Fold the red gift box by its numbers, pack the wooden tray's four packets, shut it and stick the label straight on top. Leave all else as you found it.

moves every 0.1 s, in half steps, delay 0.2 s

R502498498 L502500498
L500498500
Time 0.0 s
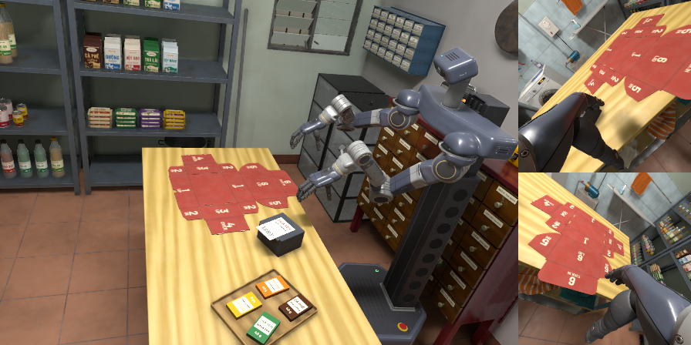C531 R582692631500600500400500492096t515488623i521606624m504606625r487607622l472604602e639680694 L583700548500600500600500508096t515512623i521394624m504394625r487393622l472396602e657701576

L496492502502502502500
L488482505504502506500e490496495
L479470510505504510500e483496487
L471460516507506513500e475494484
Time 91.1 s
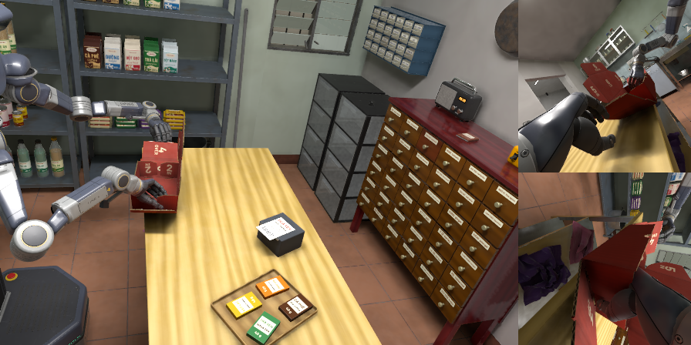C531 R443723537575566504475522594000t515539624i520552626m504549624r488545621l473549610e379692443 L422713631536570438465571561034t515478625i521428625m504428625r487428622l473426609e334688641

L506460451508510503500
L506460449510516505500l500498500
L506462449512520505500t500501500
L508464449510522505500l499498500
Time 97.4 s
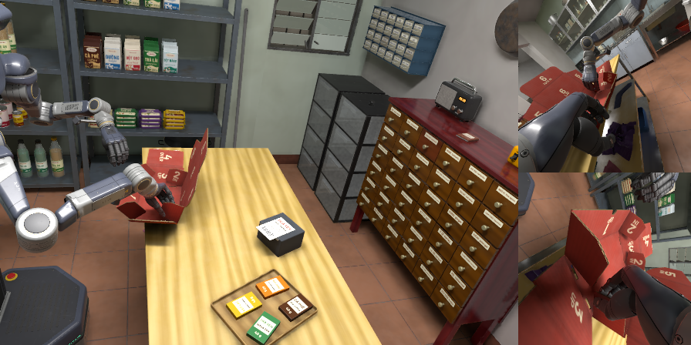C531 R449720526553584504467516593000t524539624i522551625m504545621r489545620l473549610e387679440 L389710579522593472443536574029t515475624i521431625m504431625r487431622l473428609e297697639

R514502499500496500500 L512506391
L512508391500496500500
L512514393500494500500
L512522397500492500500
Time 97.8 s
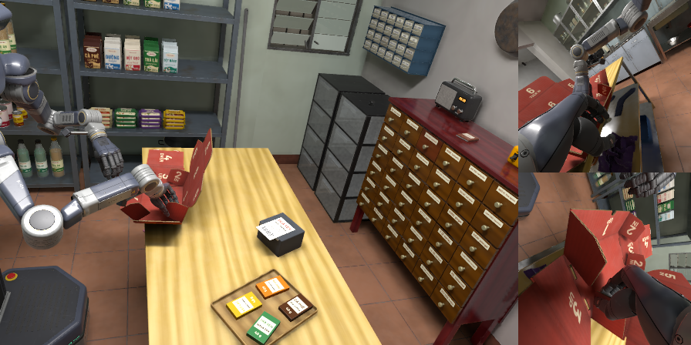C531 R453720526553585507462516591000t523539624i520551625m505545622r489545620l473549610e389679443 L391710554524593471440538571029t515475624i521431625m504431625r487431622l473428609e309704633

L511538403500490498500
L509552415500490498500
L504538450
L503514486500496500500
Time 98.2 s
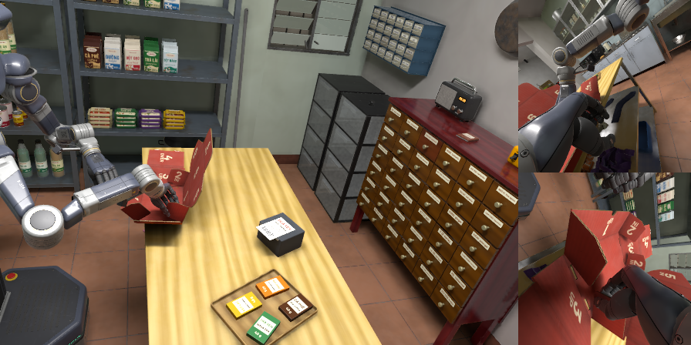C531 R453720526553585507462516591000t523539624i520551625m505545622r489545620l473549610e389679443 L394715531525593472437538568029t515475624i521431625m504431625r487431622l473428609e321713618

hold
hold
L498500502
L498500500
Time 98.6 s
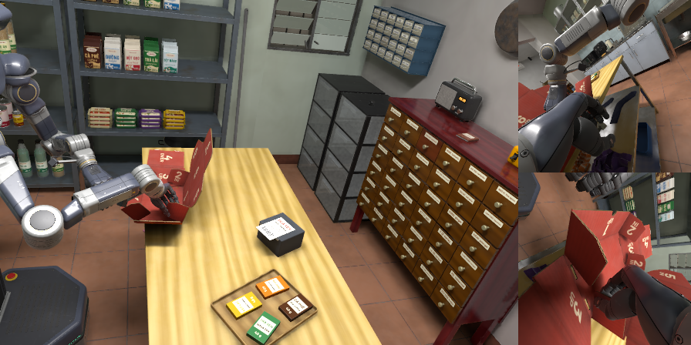C531 R453720526553585507462516591000t523539624i520551625m505545622r489545620l473549610e389679443 L394720525526593473434538565029t515475624i521431625m504431625r487431622l473428609e320716611

R500502498 L510504501502502500500
R500502496500502498500 L532510504502504500500
R500502496500504498500t500522491m500496498 L546512504500506500500
R500502494500506498500 L550510504498506500500
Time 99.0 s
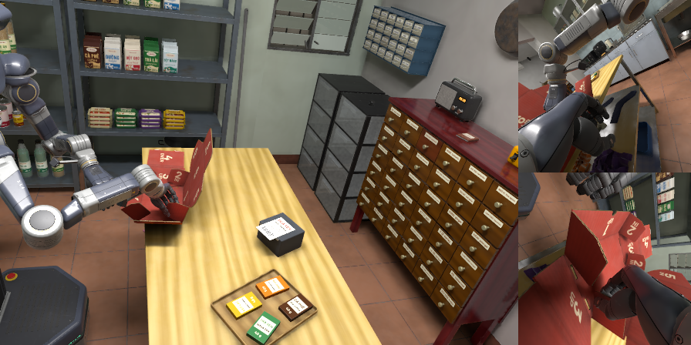C531 R453720526553585507462516591000t523539624i520551625m505545622r489545620l473549610e389679443 L396721525526593474435537566029t515475624i521431625m504431625r487431622l473428609e321716611

R498502494500506498500 L544502505
R496500496500504498500 L532488504500502500500
R496500496500506498500 L522478502
R496500496 L520478502l499499500
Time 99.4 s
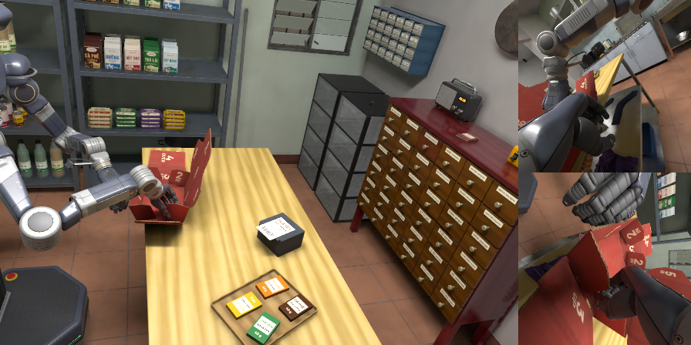C531 R453720525554584505466517592000t523538624i520550625m505545622r489545620l473549610e388679442 L407722526525593472437537568029t515475624i521431625m504431625r487431622l473429609e331711615

R496500496500504500500t502524490m500496497 L522484502
R496500498 L522488504l498499500
L516490503
L506494502
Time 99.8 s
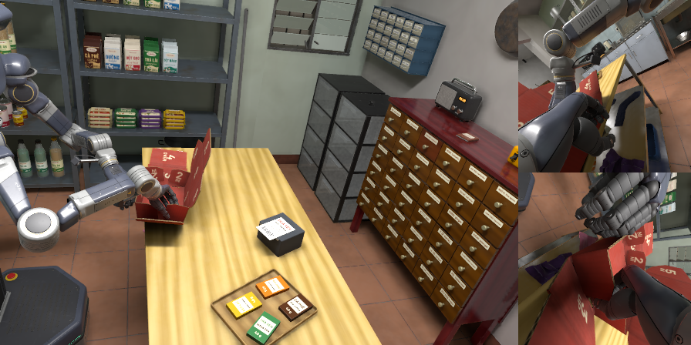C531 R453720524555583503469517593000t522538624i520550625m505546622r489545620l473549610e387679441 L412718526525593472437537569029t515476624i521431625m504431625r487431622l473428609e338708616

hold
hold
R494502500499500492500 Ll499497500
R492506501501502482500 L500502500
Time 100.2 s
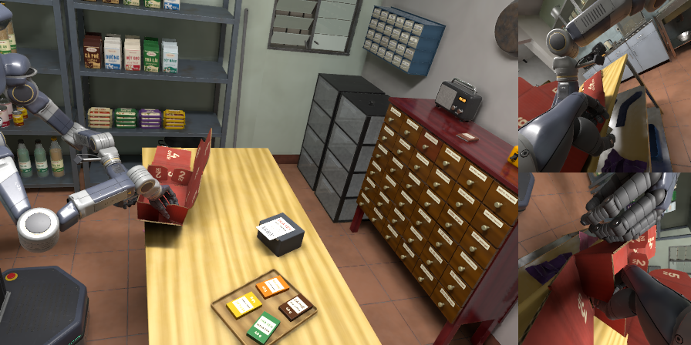C531 R453720524555583503469517593000t523538624i520550625m505545622r489545620l473549610e387679441 L413717527525593472437537568029t515476624i521431625m504431625r487431622l472429609e340707617

R492508501502504478500
R492508503502502478500e477516486 L500502500
R492508503500502478500
R492508503500502478500 L500502500l499497501
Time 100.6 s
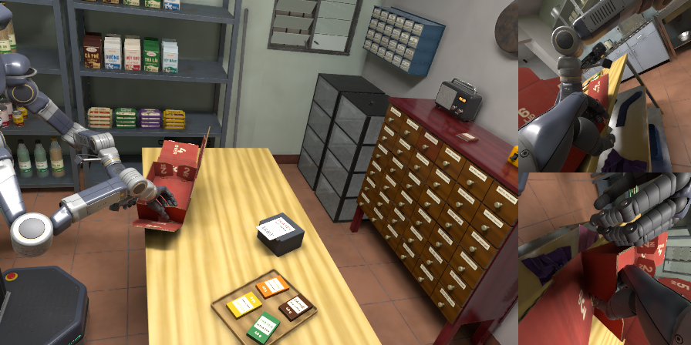C531 R453721524563577503472520594000t523538624i520550625m505544621r489545620l473549610e383682439 L413718527525593472437537568029t515476624i521431625m504431625r487431622l473429609e340707617

R492510503500502478500m499500500 L500502500l499496501
R490514503500504480500 L500504500
R490516505501502486500t496527488i500485494m500501501 Ll498497500
L500502502
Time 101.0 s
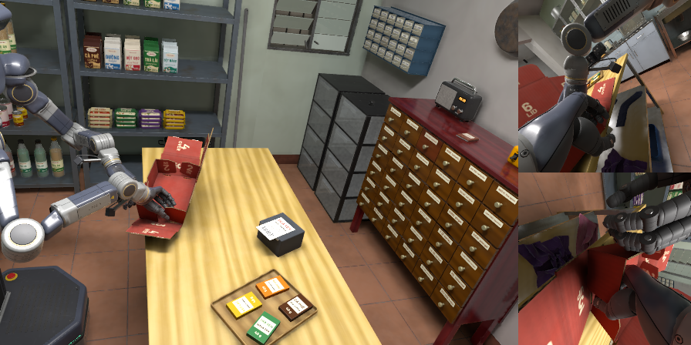C531 R453720523576565502477524594000t523538624i520550625m505543621r489545620l473549610e379685436 L414718526525593472437538568029t515476624i521431625m504431625r487431622l473427610e340707617

Ll498499499
Ll499498499
Ll499498499
Ll499498500
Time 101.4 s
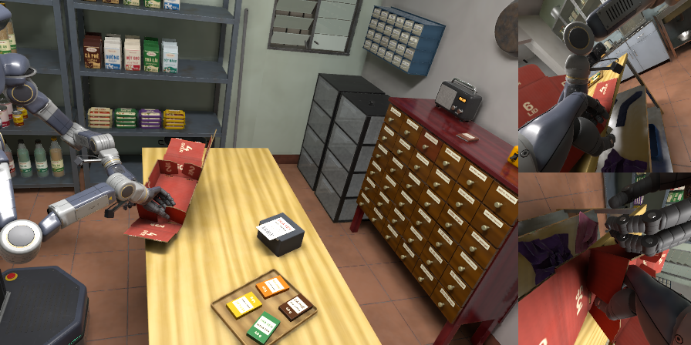C531 R452720523577564503477524594000t521540624i517552625m505545622r489545620l473549610e377686436 L414718526525593472437537568029t515476624i521431625m504431625r487431622l472428609e340707617

R492516507500504498500
R494512506500502504500
R496510506499502508500
R496506504499502508500
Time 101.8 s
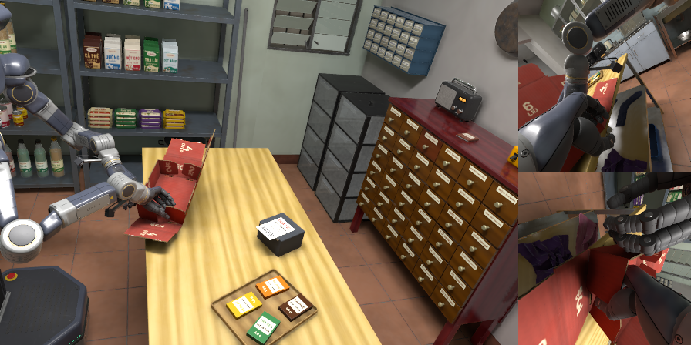C531 R452721523575566503476523594000t521540624i517552626m505545622r489545620l473549610e378686436 L414718527525593472437537568029t515476624i521431625m504431625r487431622l472428609e340707617

R498502504501500508500
R500500504501500510500
R500498502499500510500 Ll499498500
R500496502499498512500
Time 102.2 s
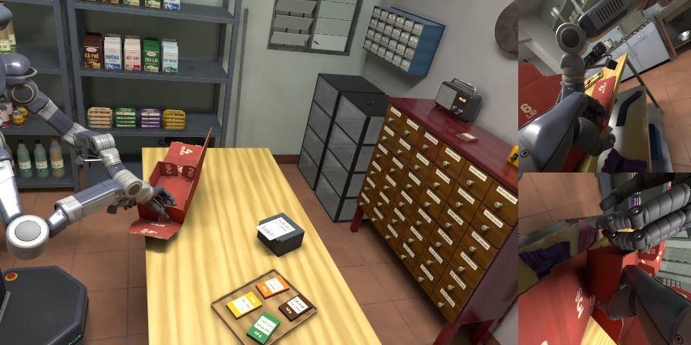C531 R452721524568573503474521594000t521540624i517552626m505545622r489545620l473549610e381683437 L414718527525593472437537568029t515476624i521431625m504431625r487431622l472428609e340707617

R500494500501498514500
R500494502501500512500
R498496502501500508500t498524488m500496498 Ll499499500
hold
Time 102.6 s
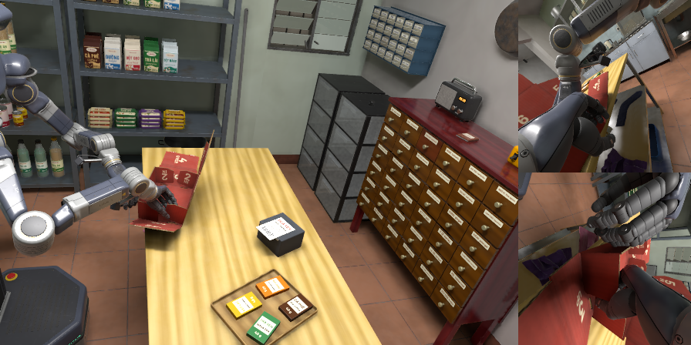C531 R453721524561579503471519594000t520540624i517552626m505547623r489545620l473549610e384681439 L414718527525593472437537568029t515476624i521431625m504431625r487431622l472428609e340707617

R496498500500500500500
hold
hold
R496500502
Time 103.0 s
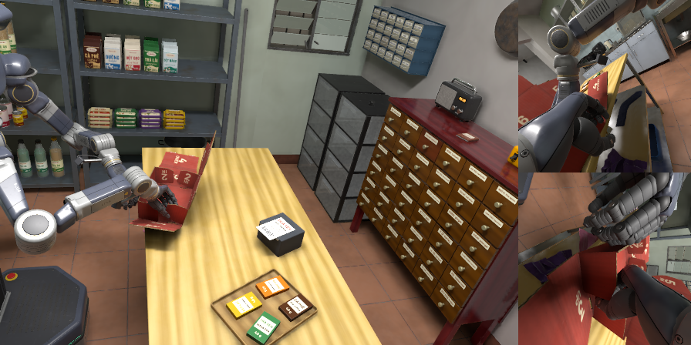C531 R453720524559581503470519594000t520540624i517552626m504547623r489545620l473549610e385680439 L414718527525593472437537569029t515476624i521431625m504431625r487431622l472428609e340707617

R496500504 L498500500500500500500 B500501499
R494500506500498500500 L496500500500498500500l499500500 B501502496
R495498508500496500500 L494500502l500500501 B503504493
R493498509500496500500 L494500504500496500500l501500500 B504505491
R493500511500496500500 L494500506500496500500 B504507489
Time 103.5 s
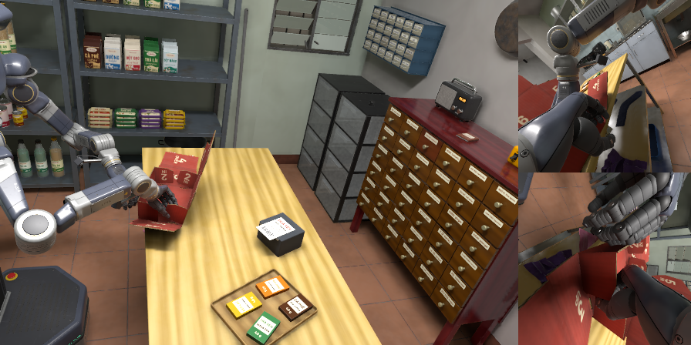C531 R453720524559581503470519594000t520540624i517552626m504547623r489545620l473549610e385680440 L414718526525593472437537568029t515476624i521431625m504431625r487431622l472428609e340707617

R493500513500494500500e506496504 L494498506500494500500l500500499 B505508486
R491500515500494500500e508494505 L490498505500494500500 B506509484
R491500517500492500500 L490500505500494500500l499499500 B507510482
R489500517502492500500 L490500507500492500500 B507511481
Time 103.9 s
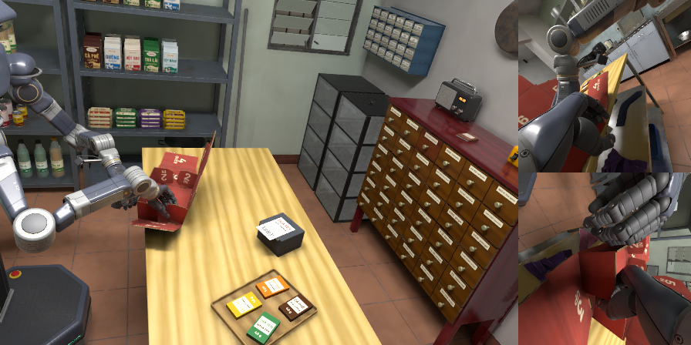C531 R453720524559581503470519593000t520540624i516552626m504547623r489545620l473549610e384680441 L414718527525593472437537568029t515476624i521431625m504431625r487431622l473429609e342709618

R489498519502492500500t499524489i503484493m500495497 L490500507500492500500l498498500 B508512479
R489498519500492500500 L488500507500492500500e488506497 B508513478
R489500519500490502500 L488500507500492500500 B508513478
R488500521500490502500 L489500509500490500500 B509513478
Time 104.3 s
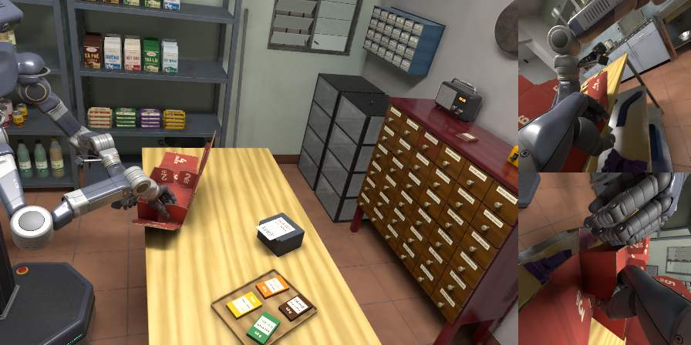C531 R453720524559580503470519594000t520540624i517552626m504547623r489545620l473549610e382680442 L414718527526593472438538568029t515476624i521431625m504431625r487431622l473429609e345711619

R488498521500492500500 L488500507500490500500 B509513477
R489498519500492500500 L490500507500492502500l499499501 B508513477
R489500517500490500500 L488500507500492502500 B508512478
R489500517500490500500 L488500505500492500500 B508512479
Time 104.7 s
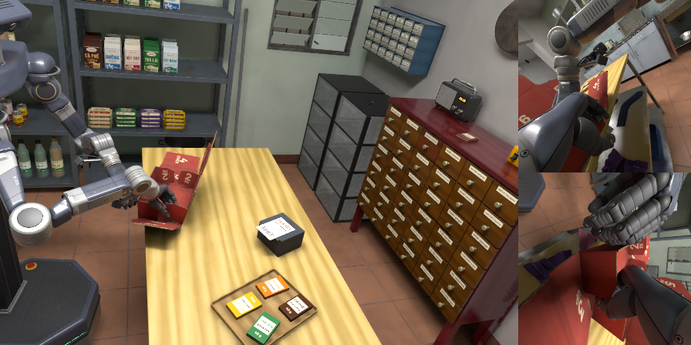C531 R453720524559581503470519594000t520540624i517552625m503546622r489545620l473549610e380680445 L414718527526592472437538568029t515476624i521431625m504431625r487431622l472428609e349714621

R489500517500492500500 L490500505502492500500 B508511480
R491498517500494500500 L490500507500494500500l500499500 B507510481
R491500515502494500500 L492500505500494500500 B506510483
R493500511502494500500 L492500505500494500500 B505509485
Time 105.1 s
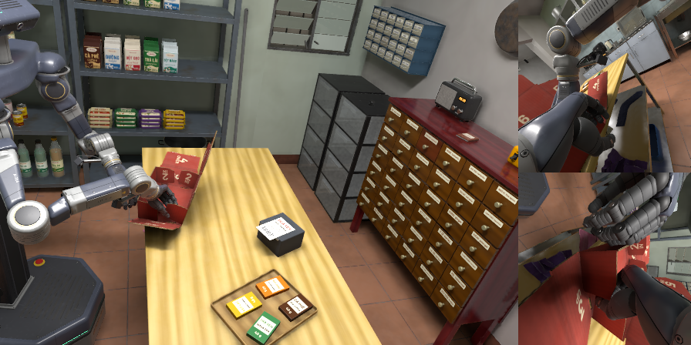C531 R453720524559581503470519593000t520540624i517552625m503546622r489545620l473549610e378680447 L414718527526593472437538568029t515476624i521431625m504431625r487431622l472428610e353716621

R493500511500494500500 L492498505500496500500l499499499 B505507488
R493498509 L494498502500496500500 B504505490
R494500506500498500500 L496500500 B503504492
R496500504500498500500 L496500500 B502503495
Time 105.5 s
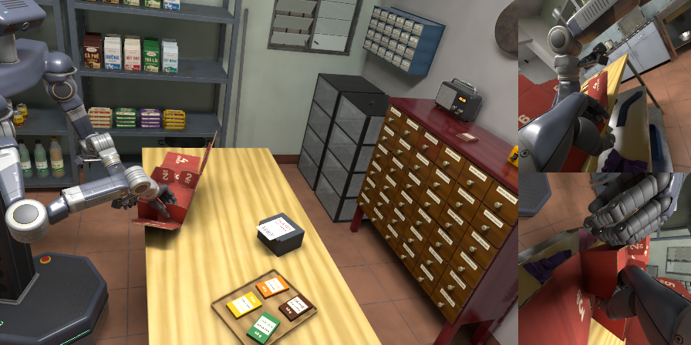C531 R453720524559580503470519593000t520540624i517552625m503546622r489545620l473549610e376680449 L414718527526592472437538568029t515476624i521431625m504431625r487431622l473428610e354718622

hold
L498500502l500498500
hold
hold
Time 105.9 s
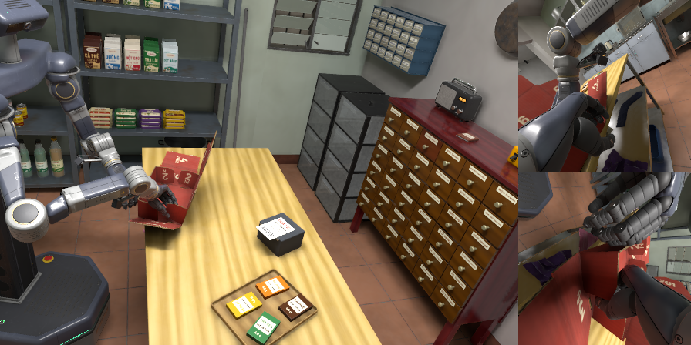C531 R453720524559580503470519594000t520540624i517552625m503546622r489545620l473549610e376680450 L414718527526592472438538568029t515476624i521431625m504431625r487431622l472429609e355718622

hold
R498502500504504496500 Ll499499501
R496504498505506490500 L498502502
R494506494507508487500
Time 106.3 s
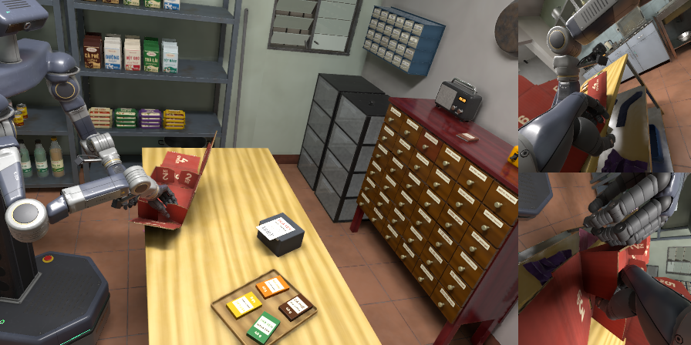C531 R453720524560580503470519594000t520540624i517552625m503546622r489545620l473549610e376680450 L414718527526592472438538568029t515476624i521431625m504431625r487431622l473427609e355718622

R496506494507508487500t499523489m501494497 Ll499500500
R496506498505508488500 L498502500
R496506500503508488500
R496506500503508488500i503485494m502492496 L500502500
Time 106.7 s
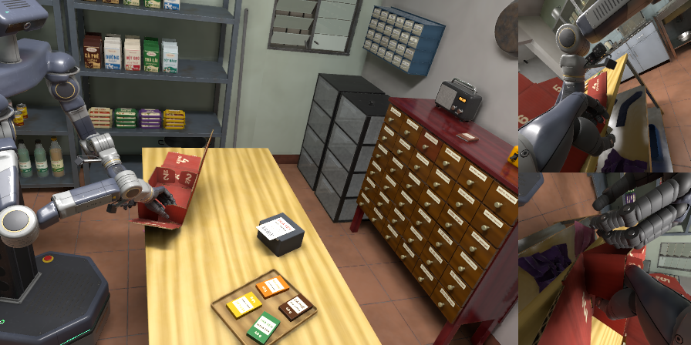C531 R452721524567574503477517596000t520540624i517552625m503547623r489545620l473549610e370685448 L414719527526592472438538568029t515476624i521431625m504431625r487431622l472428610e355718622

R496506498501510486500
R496508500501510486500 L498502500
R496506500503508488500
R496506500501504492500 Ll500499499
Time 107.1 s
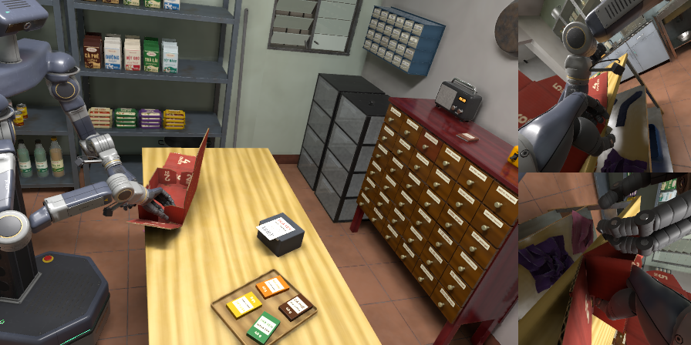C531 R452722523574567499485517597000t520540624i520552626m502547623r489545620l473549610e364689448 L414719527526592472438538568029t515476624i521431625m504431625r487431622l472429610e354718622

Ri500484493m503491494
hold
Ri498483492
Ri494482491m502494496
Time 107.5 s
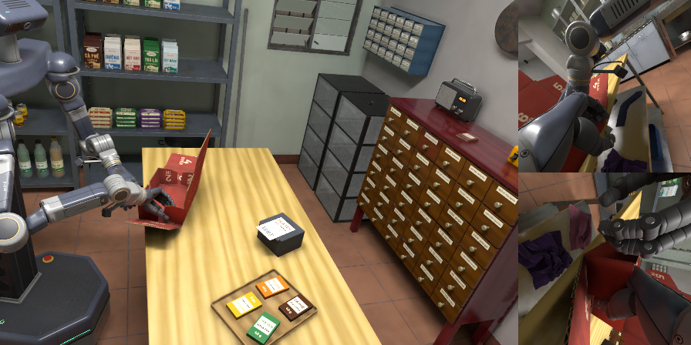C531 R452722523576565498489516598000t521539624i522552626m503547623r489545620l473549610e362692448 L414719527526592472438538568029t515476624i521431625m504431625r487431622l473429609e354718622

R494508502
Rt498526488i499486493m502492495 L498498502l500499501
R496508502500500496500 L498498504
Ri501488495m501493496
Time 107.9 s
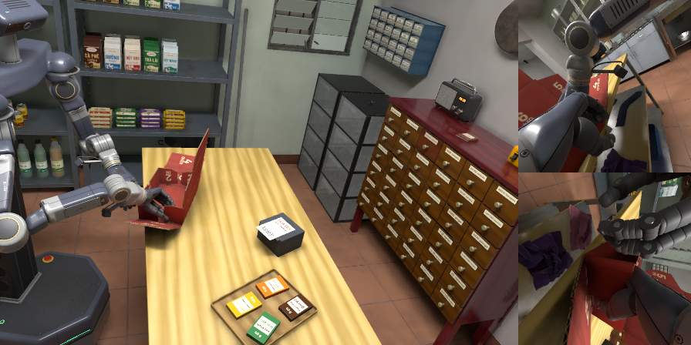C531 R452722523576565498489516598000t521539624i519551625m503546622r489545620l473549610e362692448 L414719527526592472438538568029t515476624i521431625m504431625r487431622l473428609e354718622

R496506500i503490496m500494496
Ll500501500
Rt499524489i501486494m501491494
Ri500484493m501491495 L500500498
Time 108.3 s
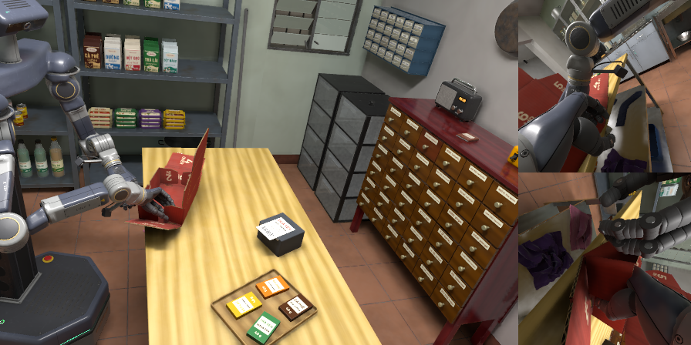C531 R452722523576565498489516598000t521540623i519552626m504547623r489545620l473549610e362692448 L414719527526592472438538569029t515476624i521431625m504431625r487431622l473427610e354719622

Rm500492496 L502500494
L501500490
Rt497525489i496481491m501492495 L501498490
Ri494481491m499495497 L503498492
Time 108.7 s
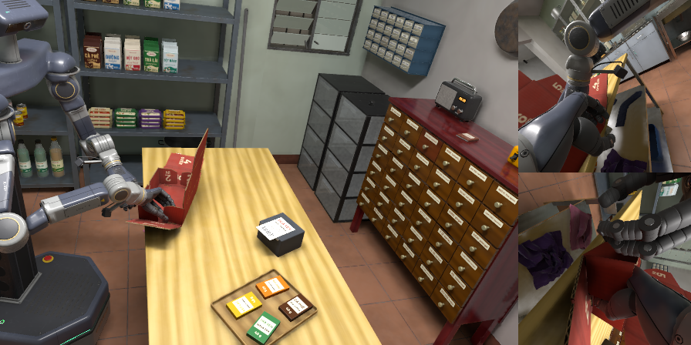C531 R452722523576565498489516598000t523539624i525551625m505547623r489545620l473549610e362692448 L414719526526593472438538569029t515476624i521431625m504431625r487431622l473429609e355718622

Ll499498500
Ri499485493m500494496 Ll498497500
Rm501492495 Ll498496499
hold
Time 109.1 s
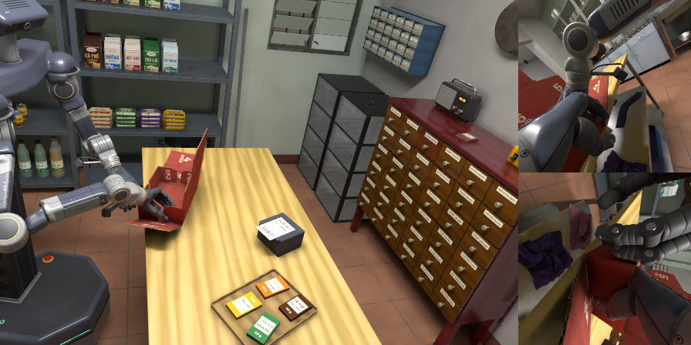C531 R452722523576565498489516598000t522539624i521551626m504546622r489545620l473549610e362692448 L414719525526592472438538568029t515476624i521431625m504431625r487431622l474431609e357718621

Ri502489496m500493496 Ll497495500
Rt499525489m499494497
hold
Rt499524489i501486494 Ll497496500
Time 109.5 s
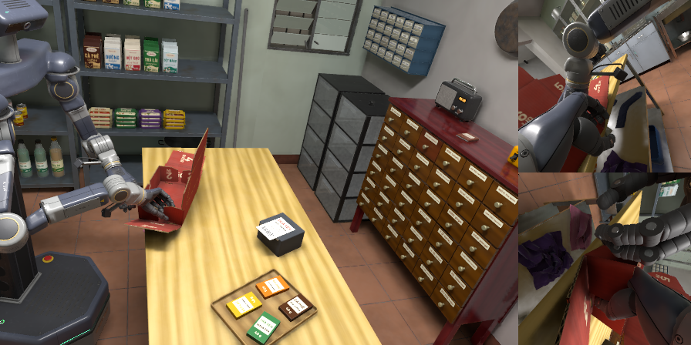C531 R452722523576565498489516598000t521539624i518551625m506547623r489545620l473549610e362692448 L414719525526592472438538568029t515476624i521431625m504431625r487431622l474429609e357718621

Rt499523489i501484493m500492494 Ll497496500
R496506502 L497496518500508500500t500496500i500505500m500504500r500506500l498504500e487502507
R496506502496500498500i497481491m500492495 L490488547500522500500l499505500e470500530
R494506504494500498500t495526488i492480489m500495497 L485482569498530500500i500505500m500504500l500506500e468492555
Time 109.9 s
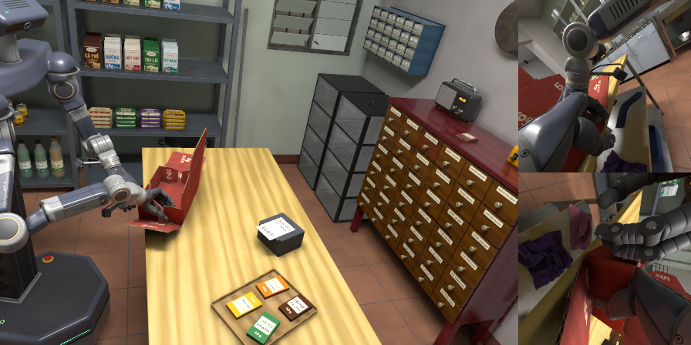C531 R452722523576565498489516598000t524539624i525551626m505546622r489545620l473549610e362692448 L414719525526592472438538569029t515476624i521431625m504431625r487431622l473429609e357718621

R496506504494498496500i494481490m499498499 L488484581496528498500t500497500i500503500m500504500e463488561
R496506502494498496500i498485493m498499500 L495488587494522496500t500497500i500502500e465480571
R496506502494500498500m499497498 L501490596494516496500t499500500m500499500r500501500e467466587
R498506502496500498500t498525489i500486494m500493496 L506494608494512496500t500493499i500505499m500501500e461456591
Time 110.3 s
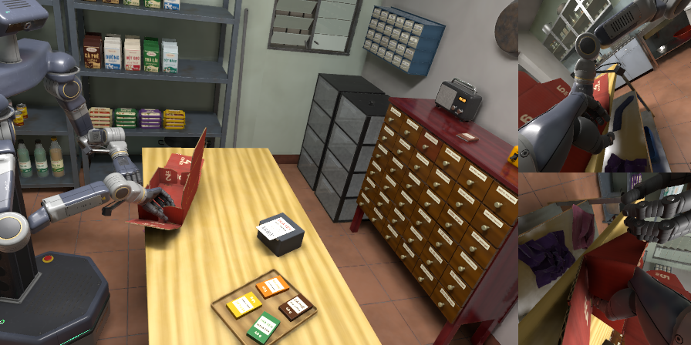C531 R452722524576565495489520597000t523539624i520550625m505546622r489545620l473549610e363691449 L412716540521591465453541578019t515471624i521437626m504437625r487436622l473435609e349717630

L511496612492510499500t500499500i500501500m500500501e454454580
R498504500498500496500i498483492m501492495 L513498613492510499500t501495499i500503499m500502500e452460560
Ri494480490 L513498611492510497500t500502501i500498500e455472540
L510496610492510497500
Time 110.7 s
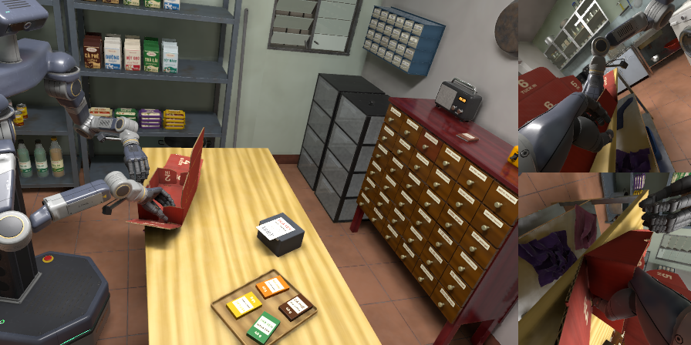C531 R452722524576565494489522597000t524538624i525551626m504545621r489545620l473549610e364691449 L414715560520589459460546580013t515467624i521440625m504437625r487437622l473435609e339709648

Rt497526488i496482491m501495497 L510496610490508495500
Ri498484493 L510500608490508495500
L510504608488506495500m500499500
Rm499497498 L512508607488502497500e495492508
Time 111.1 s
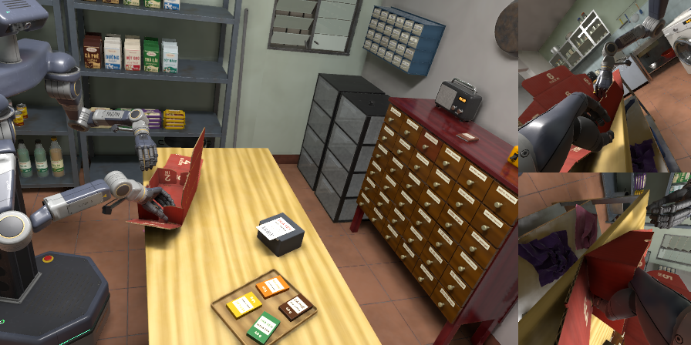C531 R452722524576565493489523597000t523539624i521551625m505545622r489545620l473549610e364691449 L417714587521584451468554578016t515469625i521438625m504438625r487437622l473435609e330704654

L512512607488500497500e503488514
L512512605488500495500e511488515
Ri498482491m501493496 L520512603486500495500e527486518
L532514598486502495500e548480524
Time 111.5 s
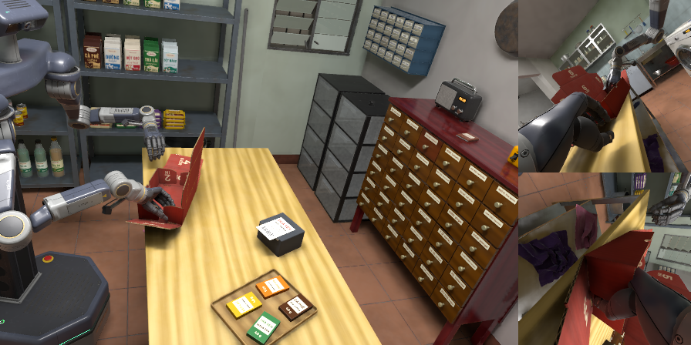C531 R452722524576565493489523597000t523539624i521552626m504546622r489545620l473549610e364691449 L420716611523578442471562573016t515469625i521438625m504437625r487437622l473435609e328703655

L554516580483504493500e578474528
Ri499484493 L579516560483506493500e608468524
L596512525490508497500e629462510
L606508490498510500500e638454495
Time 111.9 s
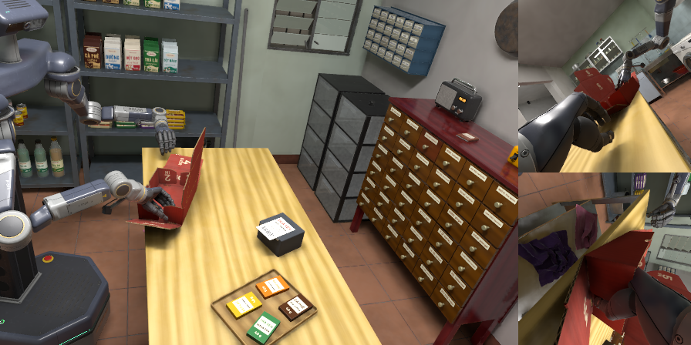C531 R452722524576565493489523597000t522539624i520551625m504546622r489545620l473549610e364691449 L429719631525569432476572565016t515469625i521438625m504437625r487437622l473435609e339699660

Rt498525489i497481491m501494497 L606504466502510500500
L597502456502508500500
L560502467
Ri498482492m500495498 L521502486
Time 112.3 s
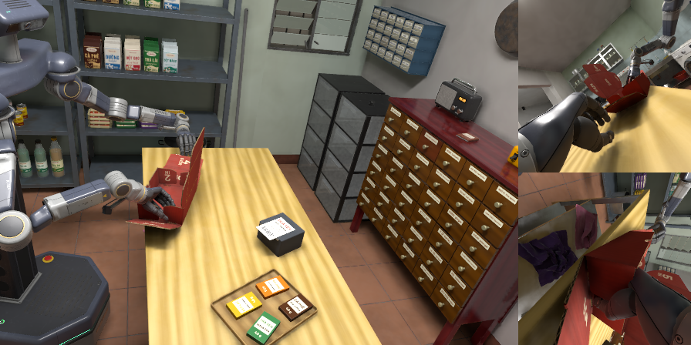C531 R452722524576564493489523597000t523539624i522551626m504546622r489545620l473549610e364691449 L452720629521566428482575564016t515469625i521438625m504437625r487437622l473435609e368689659

hold
hold
R498504498i499483492m501493495
hold
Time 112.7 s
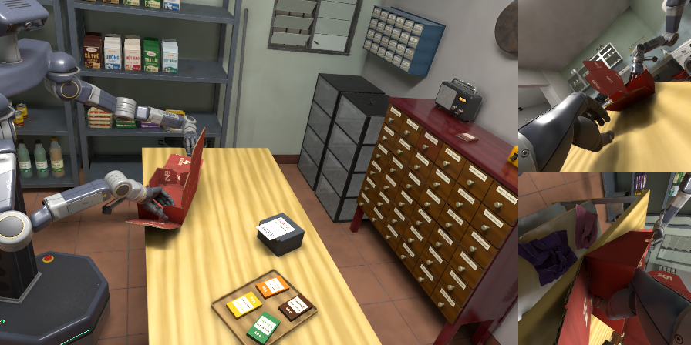C531 R452722524576564493489523597000t522539624i520552626m504546623r489545620l473549610e364691449 L457720626520567428482575564016t515469625i521438625m504437625r487437622l473435609e378686655

Rm501494496 L498498496
Ri498482492m499498499 L498498494
Rm499499500
hold
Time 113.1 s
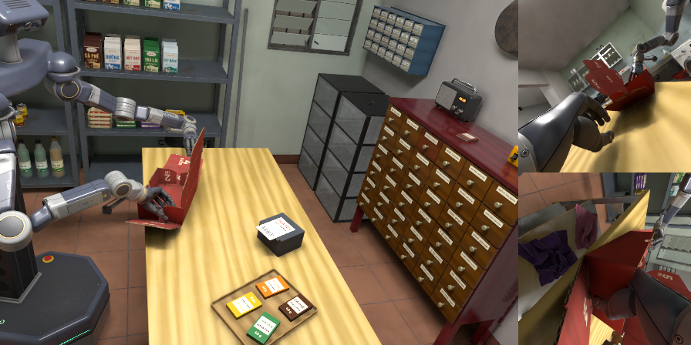C531 R452722524576564493489523597000t523539624i522551626m506546622r489545620l473549610e364691449 L457720626520567428482574564016t515469625i521438625m504437625r487437622l473435609e378686655

Rt498524489i500484493m500495497
hold
L491502493t500507500i500492500m500493500r500492500l500493500
L478504480500498500500t500516500i500484500m500486500r500484500l500486501
